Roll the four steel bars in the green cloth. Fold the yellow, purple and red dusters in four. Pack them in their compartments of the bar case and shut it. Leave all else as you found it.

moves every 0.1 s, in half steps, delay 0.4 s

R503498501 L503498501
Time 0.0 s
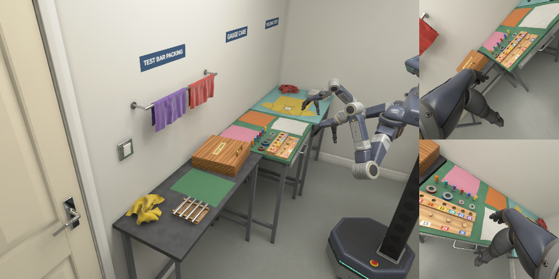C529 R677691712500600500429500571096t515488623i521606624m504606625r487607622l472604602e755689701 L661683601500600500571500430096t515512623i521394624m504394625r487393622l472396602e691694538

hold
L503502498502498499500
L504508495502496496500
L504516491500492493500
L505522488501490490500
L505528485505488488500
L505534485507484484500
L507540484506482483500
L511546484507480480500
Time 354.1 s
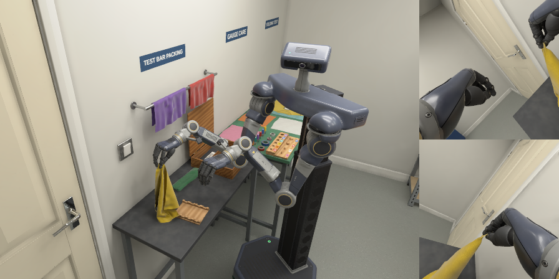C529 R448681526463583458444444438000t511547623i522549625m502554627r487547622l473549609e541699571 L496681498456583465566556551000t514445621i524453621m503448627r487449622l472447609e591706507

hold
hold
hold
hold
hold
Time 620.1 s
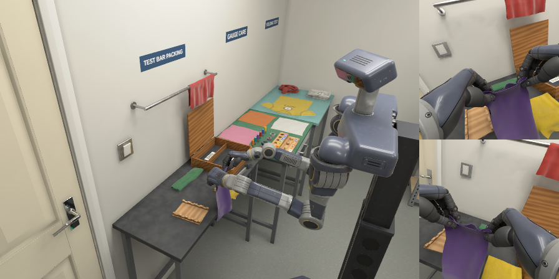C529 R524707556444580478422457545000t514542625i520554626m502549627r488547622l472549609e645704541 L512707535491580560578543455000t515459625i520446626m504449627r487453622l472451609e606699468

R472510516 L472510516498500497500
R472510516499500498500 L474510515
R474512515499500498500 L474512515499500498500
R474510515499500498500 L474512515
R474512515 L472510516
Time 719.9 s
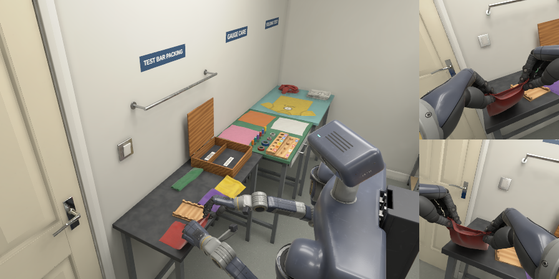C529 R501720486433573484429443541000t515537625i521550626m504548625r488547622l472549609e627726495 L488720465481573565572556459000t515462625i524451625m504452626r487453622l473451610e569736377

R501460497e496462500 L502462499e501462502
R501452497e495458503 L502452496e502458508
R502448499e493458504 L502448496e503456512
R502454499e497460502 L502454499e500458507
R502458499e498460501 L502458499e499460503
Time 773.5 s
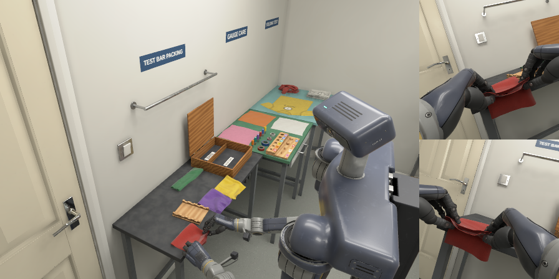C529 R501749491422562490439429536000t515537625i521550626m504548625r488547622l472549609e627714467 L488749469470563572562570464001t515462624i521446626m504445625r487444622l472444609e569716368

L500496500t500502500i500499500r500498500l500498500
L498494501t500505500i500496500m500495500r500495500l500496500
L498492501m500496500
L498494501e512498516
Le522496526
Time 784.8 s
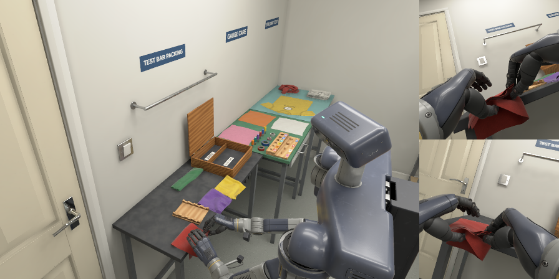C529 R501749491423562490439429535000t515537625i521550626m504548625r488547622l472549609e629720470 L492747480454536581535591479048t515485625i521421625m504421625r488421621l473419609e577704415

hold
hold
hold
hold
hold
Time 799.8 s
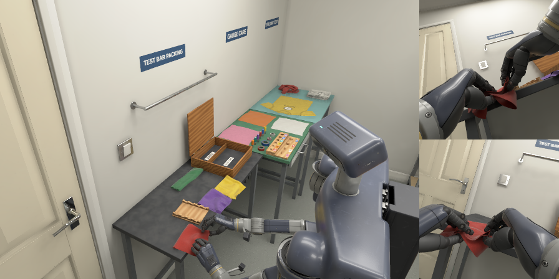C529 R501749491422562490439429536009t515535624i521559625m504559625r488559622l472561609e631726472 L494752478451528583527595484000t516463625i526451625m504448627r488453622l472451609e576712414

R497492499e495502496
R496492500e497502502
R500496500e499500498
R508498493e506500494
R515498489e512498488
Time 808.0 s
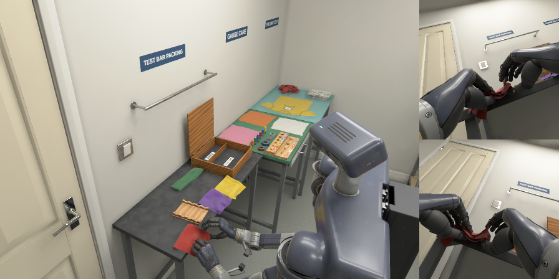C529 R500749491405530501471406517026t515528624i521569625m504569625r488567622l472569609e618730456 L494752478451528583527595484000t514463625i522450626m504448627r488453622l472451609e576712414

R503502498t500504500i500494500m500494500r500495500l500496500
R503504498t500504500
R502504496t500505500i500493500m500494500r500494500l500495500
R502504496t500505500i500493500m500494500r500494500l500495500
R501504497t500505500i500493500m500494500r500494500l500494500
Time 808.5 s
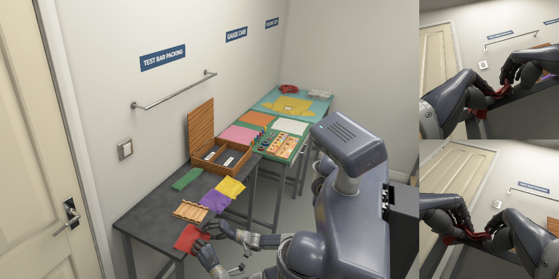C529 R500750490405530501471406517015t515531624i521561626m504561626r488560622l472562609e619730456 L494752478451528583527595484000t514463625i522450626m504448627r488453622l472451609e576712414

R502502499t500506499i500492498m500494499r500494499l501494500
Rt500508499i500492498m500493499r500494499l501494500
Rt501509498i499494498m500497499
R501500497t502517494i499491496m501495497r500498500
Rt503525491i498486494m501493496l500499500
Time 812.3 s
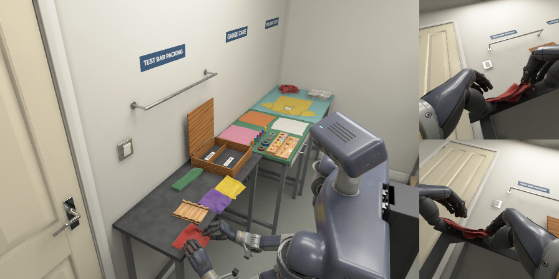C529 R501752490405530501471406517000t514536625i520551626m504551626r487547621l472549609e618730456 L487749470451527583526595484029t515475624i521431625m504429625r487432622l472429610e574714412

hold
L502500499r500499500
hold
hold
hold
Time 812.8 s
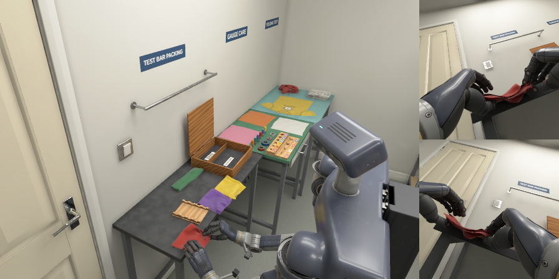C529 R501752490405530501471406517000t514536625i520551626m504551626r487547621l472549609e618730456 L487748469451527583526595485025t515472624i521433625m504432625r487432622l472430609e575714412

Lt500498500i500502500m500502500r500503500l500502500
L501500497500498500500t500496500m500501500r500506500l500505500
Lt500498500i500502500m500503500r500503500l500503500
L503502498t500498500m500501500r500504500l500505500
L503504498t500492498i500504499m500502499r500503500
L502506496t500497500i500504500m500504500r500505500l500505500
L502504496t500498501
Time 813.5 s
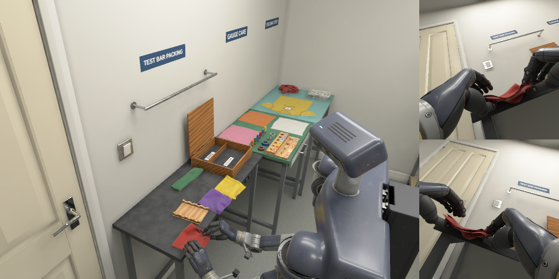C529 R501752490405530501471406517000t514536625i520551626m504551626r487547621l472549609e618730456 L487749469450527583526595485024t515473624i521433625m504433625r487434622l472431609e575714412

L502504496t500500501i500503501m500503501r500505500l500505500
L503504498t500497500i500504500m500504500
L502504499t500495500i500505500m500505500r500506500l500505500
L502504499i500505500m500505500r500506500l500505500
L502504496t500496500i500505500m500505500r500506500l500505500
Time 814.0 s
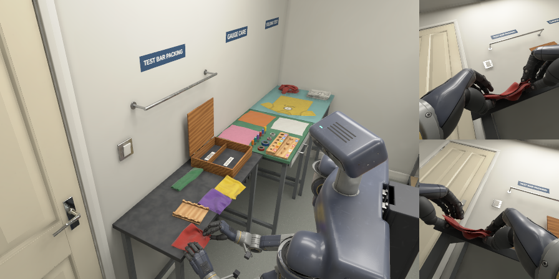C529 R501752490405530501471406517000t514536625i520551626m504551626r487547621l472549609e618730456 L488750468450527582527595485015t515468624i521438625m504438625r487440622l472438609e575714412

Lt500496500i500505500m500505500r500506500l500505500
Lt500495500i500506500m500505500r500505500l500505500
Lt500495500i500506500m500505500l500504500
Lt500493499i500508498m500506499
Lt500495498i500505498m500505499
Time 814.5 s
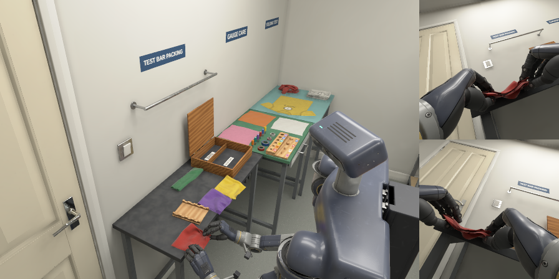C529 R501752490405530501471406517000t514536625i520551626m504551626r487547621l472549609e618730456 L488752468450527582527595485003t515463624i521445626m504445625r487449622l472446609e574715411

Lt500486496i499508497m500504498
Lt501478492i499512495m500506496
Lt502472490i499513495m501507496
hold
hold
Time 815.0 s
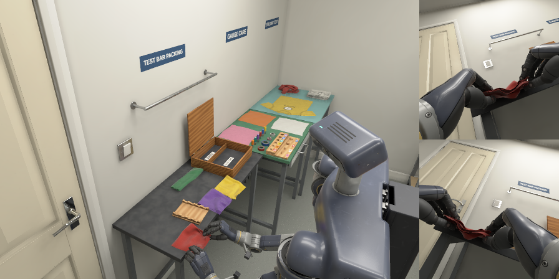C529 R501752490405530501471406517000t514536625i520551626m504551626r487547621l472549609e618730456 L488752468450527582527595485001t515464626i521448626m504448627r487453622l472451609e574715411

hold
Lm500509495
R500494500499500498500 L500496500498500497500
R499486498497500495500 L500488500496502493500
R497476499494500490500 L500480500493502488500
R496468500491498484500 L498474501491500484500
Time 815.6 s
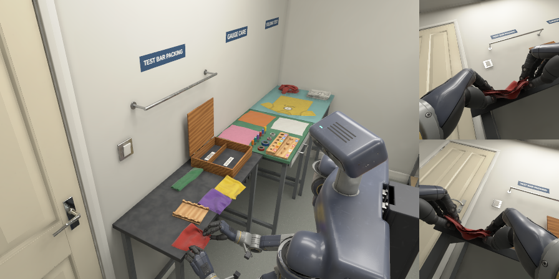C529 R501752490405530501471406517000t514536625i520551626m504551626r487547621l472549609e618730456 L488752468450527582527595485000t516463626i523449626m504447627r487453622l472451609e574715411

R495464503489498481500 L495468503489500481500
R493462504488500479500 L492464502488500479500
R490460506490500478500 L490462503489500477500
R487462505489500477500 L490462506489500477500e523488500
R488466507488500479500 L488464507488500479500
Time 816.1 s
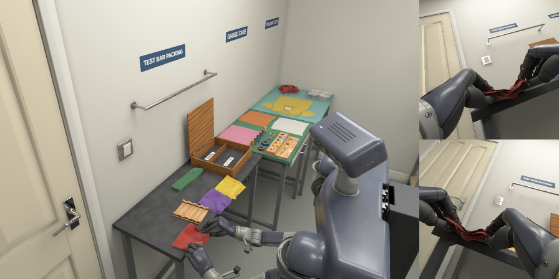C529 R500746490408539498462410522000t514536625i520551626m504551626r487547621l472549609e622729455 L488747469454537581536591479000t516463626i523449626m504447627r487453622l472451609e579712413

R488470507490500483500 L487468505489500481500
R488474507491500484500 L487472505490500483500
R487474505491500484500 L486474508490500483500
R487474505490500483500 L486474508490500483500
R485474506489500481500 L483472507489500481500
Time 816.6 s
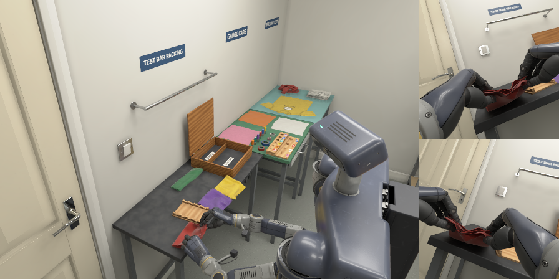C529 R497738492417556493445423531000t514536625i520550626m504551626r487547621l472549609e623729456 L485739470464555576554578469000t516463626i523449626m504447627r487453622l472451609e586708414

R484476509488502479500 L482470508488500479500
R483474510487502478500 L480470509488498479500
R483474510488502479500 L482472508488500479500
R485478511489502481500e443500506 L483476507489500481500
R488484507491500484500 L487482505491500484500
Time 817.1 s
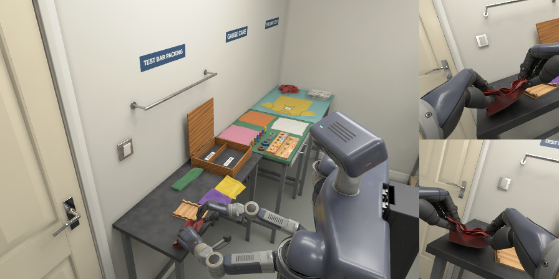C529 R493731494427567487433435537000t514536625i520550626m504551626r487547621l472549609e617730457 L481732473475568569566564461000t516463626i523449626m504447627r487453622l472451609e585704419

R490488503494500490500 L491486505494500490500
R497492502
hold
hold
L501498497
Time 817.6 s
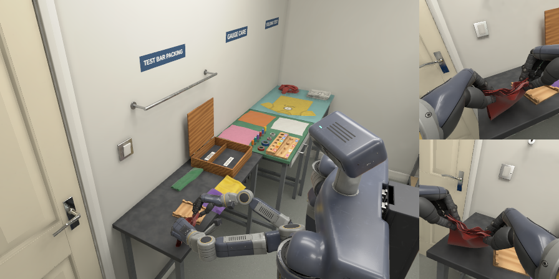C529 R489726496439577480424452544000t513536625i520550626m504551626r487547621l472549609e603730459 L477727475488577562576548456000t516463626i523449626m504447627r487453622l472451609e578693430

hold
R502498499
R502490499e496490500 L502490499e498486504
R501476497e496476500 L502476499e498472504
R501460497e497464502 L501460497e497462502
R501450497e494458501 L501452497e498458501
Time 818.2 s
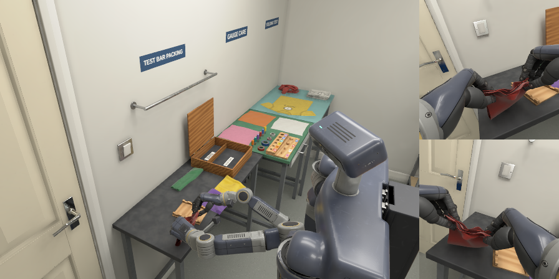C529 R489726497440578480424453544000t513536625i520550626m504551626r487547621l472549609e601730460 L476726475488578562577547456000t516463626i523449626m504447627r487453622l472451609e577691431

R501448497e492456502 L501448497e498454501
R501452497e494458501 L501452497e498456501
R502460499e498460501 L501460497e498460501
R501462497e498460501 L501462497e498462501
R501460497e498460501 L501460497e498460501
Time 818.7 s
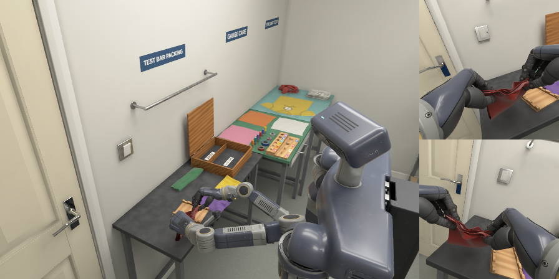C529 R489717497440578480424453544000t513536625i520550626m504551626r487547621l472549609e600723460 L476717475488578562577547456000t516463626i523449626m504447627r487453622l472451609e577684432

R501460497e498460501 L502460499e498460501
R502458499e496460500 L503458498e498460501
R502460499e496460500 L503458498e498462501
R501462497e498460501 L501462497e497462499
R501462497e498460501 L501464497e497462499
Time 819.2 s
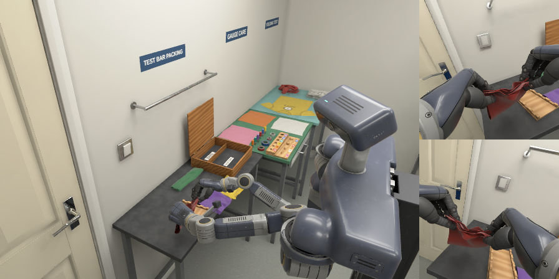C529 R489705497440578480424453544000t513536625i520550626m504551626r487547621l472549609e600712460 L476706475488578562577547456000t516463626i523449626m504447627r487453622l472451609e577672432

R501466497e500460500 L501468497e496464498
R502478496e503468501 L501478497e496474498
hold
hold
hold
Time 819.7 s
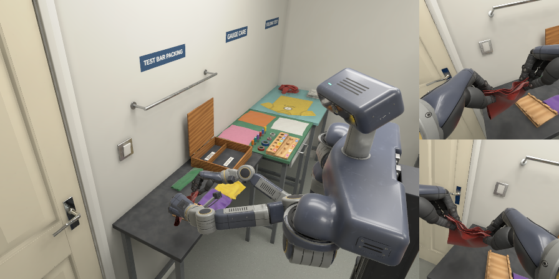C529 R489695497440578480424453544000t513536625i520550626m504551626r487547621l472549609e600701460 L476695475488578562577547456000t516463626i523449626m504447627r487453622l472451609e577661432

hold
hold
hold
hold
B500496500
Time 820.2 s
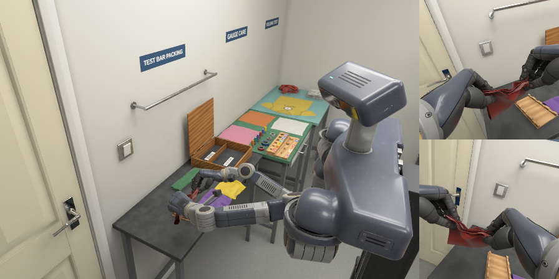C529 R489694497440578480424453544000t513536625i520550626m504551626r487547621l472549609e601697460 L476694475488578562577547456000t516463626i523449626m504447627r487453622l472451609e577658432

B501490500
B502483500
B502478500
L506500506498500501500 B502472500
L504498502 B503466500
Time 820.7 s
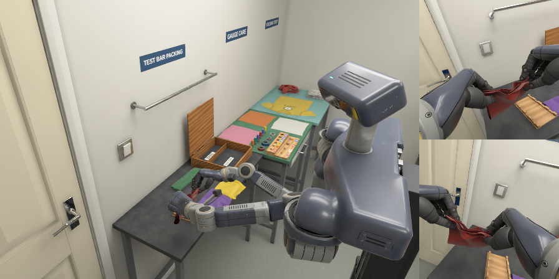C529 R489693497440578480424453544000t513536625i520550626m504551626r487547621l472549609e601697460 L476694475488578562577547456000t516463626i523449626m504447627r487453622l472451609e577658432

B504461501
L503498501 B504457501
B504452501
B504448501
B505444501
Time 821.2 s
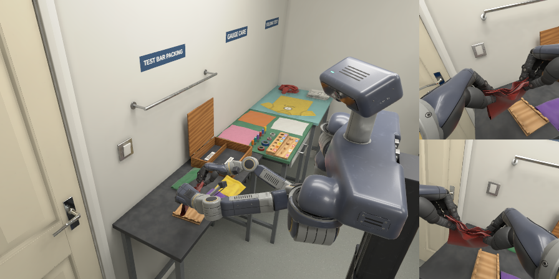C529 R496693513440578480424453544000t513536625i520550626m504551626r487547621l472549609e608697476 L483693491488578561577547456000t516463626i523449626m504447627r487453622l472451609e584658449

B505441500
B505439500
B506437501
R502498499 B506434501
B506433501
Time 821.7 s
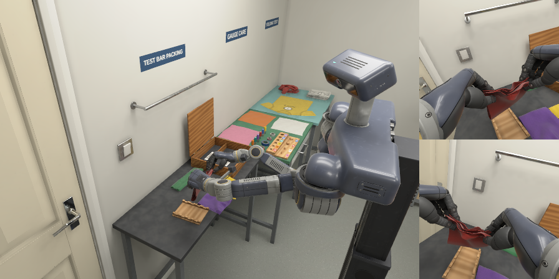C529 R506693536440578480424453544000t513536625i520550626m504551626r487547621l472549609e617697497 L493693515488578561577547456000t516463626i523449626m504447627r487453622l472451609e593658469

B506433501
B506433501
B506433501
B506435501
B505436501
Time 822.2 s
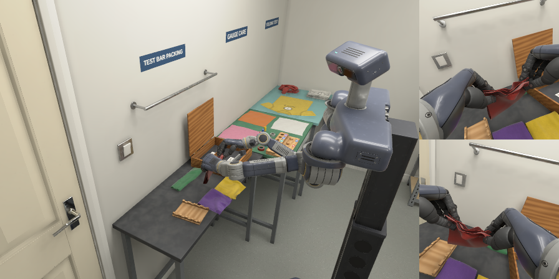C529 R519693569440578480424453544000t513536625i520550626m504551626r487547621l472549609e630697530 L507694548488578561577547456000t516463626i523449626m504447627r487453622l472451609e606658502

B505438501
B505441501
B505444501
B505448501
B504452501
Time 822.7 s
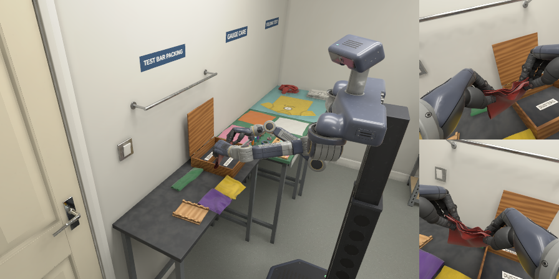C529 R533693602440578480423453544000t513536625i520550626m504551626r487547621l472549609e644697563 L520694581487578561577547456000t516463626i523449626m504447627r487453622l472451609e620658535

B504456500
B503461500
B503466500
B503472501
B502477501
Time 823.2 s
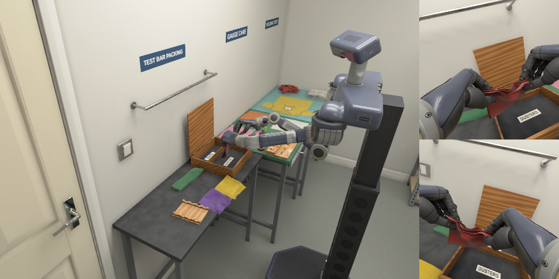C529 R543693629441578479423453543000t513536625i520550626m504551626r487547621l472549609e655697591 L531694607487578561577547457000t516463626i523449626m504447627r487453622l472451609e631658563

B501483500
B501489500
hold
hold
hold
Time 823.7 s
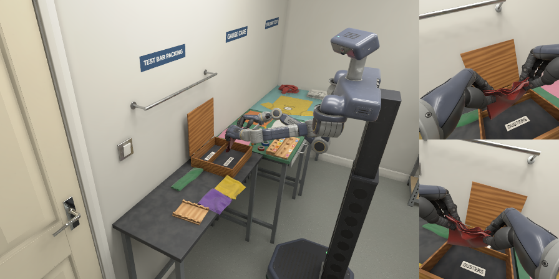C529 R549693644441578479423453543000t513536625i520550626m504551626r487547621l472549609e662697607 L537694622487578561577547457000t516463626i523449626m504447627r487453622l472451609e638658579

hold
hold
hold
hold
hold
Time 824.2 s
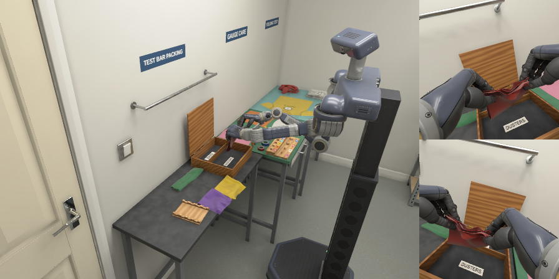C529 R550693645441578479423453543000t513536625i520550626m504551626r487547621l472549609e663697610 L537694623487578561577547457000t516463626i523449626m504447627r487453622l472451609e639658581

hold
R498506504 L499506503
R495514512 L497514511
R492520518 L494522517
R490526522500498500500 L492526521500498500500
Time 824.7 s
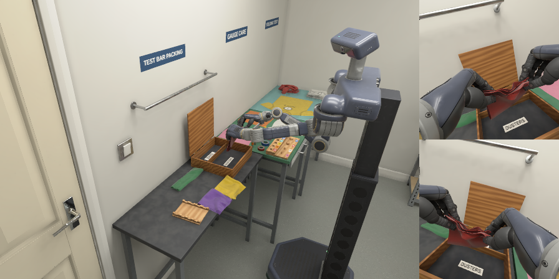C529 R550693645441578479423453543000t513536625i520550626m504551626r487547621l472549609e663697610 L538694623487578561577547457000t516463626i523449626m504447627r487453622l472451609e639658581

R488532523 L487532521
R488536523 L487536521
R486538520502498499500 L487540517501498502500
R484538516 L486540515e478514494
R482540513 L484540512500498500500
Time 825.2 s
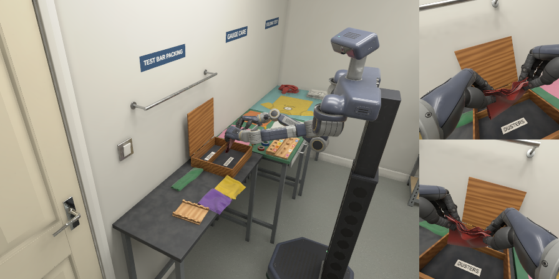C529 R548699650441578479423453542000t513536625i520550626m504551626r487547621l472549609e660697611 L536699628487578561578546457000t516463626i523449626m504447627r487453622l472451609e637660581

R483542510 L482540508
R482542508 L483542507
R483542507 L483542507
R487544505 L489544504
R490544503 L492544502e472516488
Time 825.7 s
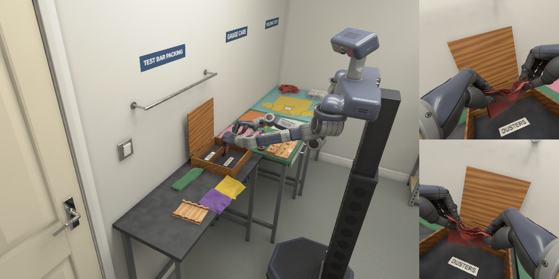C529 R543710655441578478422453541000t514536625i520550626m504551626r487547621l472549609e656696612 L531710633486578561578547458000t516463626i523449626m504447627r487453622l472451609e632664579

R495546503499500498500 L494546501e473512490
R497546502 L496546500499500498500
R499546498498500497500 L501546497498500497500
R504546495 L505544497498500497500
R512544493498500497500 L512544493497500495500
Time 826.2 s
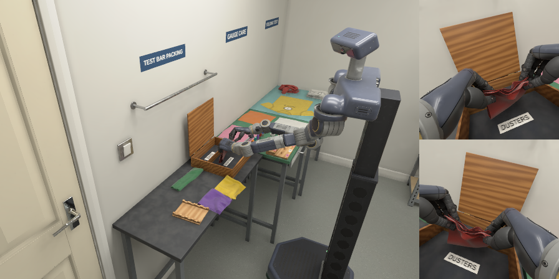C529 R539723657442578478422453541000t514536625i520550626m504551626r487547621l472549609e653695614 L527723635486578561578547458000t516463626i523449626m504447627r487453622l472451609e624669576

R517544490497502495500 L516542488497500495500
R519540489498502492500 L517538490497500495500
R517534490498500492500 L516534491496500493500
R514526492497500495500 L514526492
R510518494497500495500 L511520491498500497500
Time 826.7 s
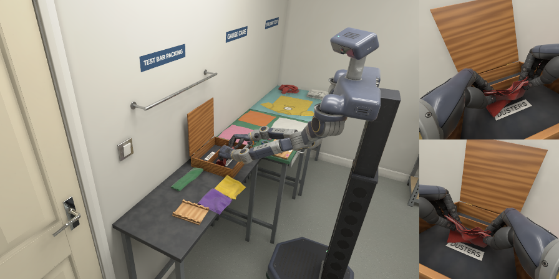C529 R540736657444580476420457542000t513536625i520550626m504551626r487547621l472549609e651695615 L528736634489580559580543457000t516463626i523449626m504447627r487453622l472451609e620673572

R507510496 L506510494498500497500
R502502496
L502496499
hold
Rt504525491
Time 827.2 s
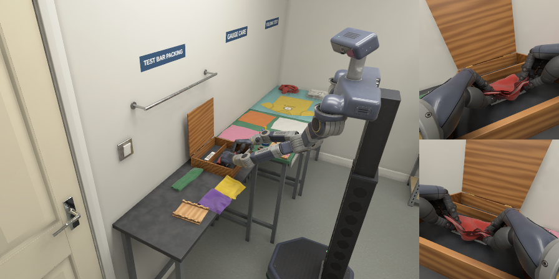C529 R544744655449582474418462544000t513536625i520550626m504551626r487547621l472549609e653695614 L532744632493582557582538456000t516463626i523449626m504447627r487453622l472451609e620676570

Rt503520493i500491496m501495497r500503500l500502500 Lt501479492i497509496m501505496r500497500l500498500
Rt502509497i501503500m500501498r500508500l500506500 Lt500491497i498500499m500500498r500492500l499494500
Rt502502499i500506500m500506499r500511501l500508500 Lt499500499i498495500m500496499r500490500l500493500
Rt501501499i500508500r500508500 Lt500501499i499493500l500494500
Ri500507499m500505500r500504500l500506500 Lt500500498i499491499m500497499r500496500l500495500
Rt501499500i500506499m500502500 Lt500500499m500498500l500496500
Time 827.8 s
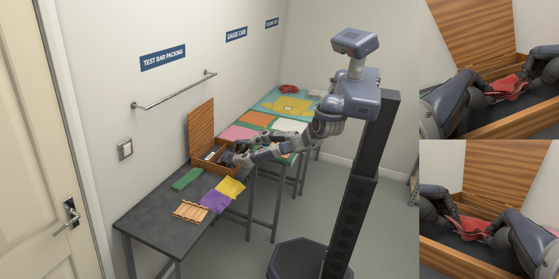C529 R544744655449582474418463544000t514536625i521550625m504551626r487547621l473549609e653695614 L532744632493582557582537456000t516463626i523449626m504447626r487453622l473450609e620675570

Ri500501500l500502500 Li500498499m500499500
Rt500497500i500501500m500502500r500503500l500503500 Lt500503500i500498500m500497500r500497500l500496500
R500498500l500503500 L499498498i500499500
R498496501t500496500i500503500m500504500r500505500l500504500 Lt500505500i500496500m500495500r500495500l500495500
R497494499t500496500i500503500m500504500r500504500l500504500 L498496501t500504500r500496500
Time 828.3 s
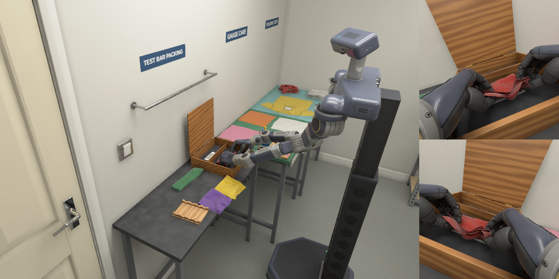C529 R544744655449582474418463544008t515536624i521559625m504558625r487558621l473559609e653695614 L532744632493582557582537456007t515463624i521441625m504442625r487443622l472441609e620675570

R497494499t500496500i500503500r500504500l500504500 L498496501t500505500i500496500m500496500r500495500l500496500
R497496499t500495500i500504500m500504500r500504500l500505500 L497496499t500504500i500496500m500496500r500496500l500496500
R498496501 L499496498t500504500i500496500m500496500r500496500l500496500
Rt500497500i500503500m500503500r500503500l500503500 L500494500e492492507
R499496498i500502500m500502500 L500494500e494492506
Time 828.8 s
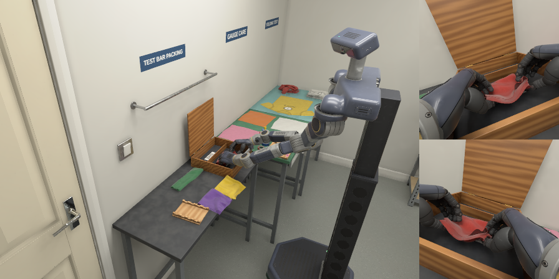C529 R543743655449582474418463544015t515532624i521562625m504562625r487563621l472564609e653695615 L531744633493582557582537456016t515468624i521438625m504438625r487438622l473435609e619675570

R503496498 L501496497e497498502
R507496496 L505498492
R511496496 L507496489
R514492496 L510492485
R520488498 L511490484
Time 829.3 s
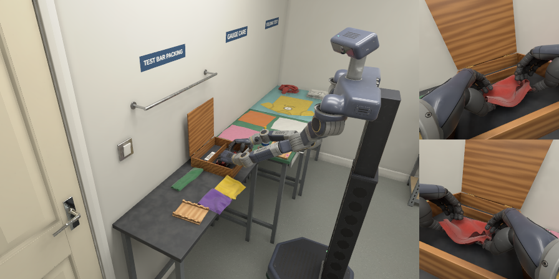C529 R542743655449582474418463544025t515527624i521567625m504567625r487567621l472570609e652695615 L531743633493582557582537456025t515473624i521433625m504433625r487432622l473430609e618674571

R520488498 L511488484
R518484499 L509484483
R517482497 L510482485
R516478495 L511478487
R513472495 L510472489
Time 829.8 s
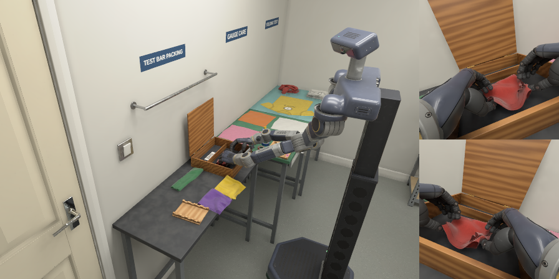C529 R545741655449582474418463544026t515526624i521567625m504567625r487568621l472570609e655696614 L532741631493582557582537456026t515473624i521433625m504433625r487432622l473430609e622675571

R510464494 L509464492
R508458493 L509458495e516482516
R509454492 L508452493e518478519
R511448491t500498500i500502500m500502500r500502500l500502500 L511448491t500502500i500498500m500498500r500498500l500498500e521480516
R515450489502500503500 L516452491504502502500e525488506
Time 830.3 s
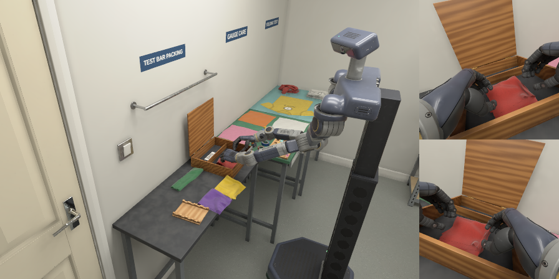C529 R550736655449582475418463544026t515526624i521567625m504567625r487568621l472570609e659697612 L535736627493582557582537456026t515473624i521433625m504433625r487432622l473430609e627674571

R516458488504502507500t500497500i500503500m500503500r500503500l500503500 L517458490506502506500t500503500i500497500m500497500r500497500l500497500e524496497
R519462489503502510500 L518462487505502509500e525500495
R518460487503502510500t500497500i500503500m500503500r500503500l500503500 L518462487505504509500t500504500i500497500m500497500r500497500l500497500
R518462487505502509500 L518462487505504509500
R516464488504502507500 L516464488504502507500
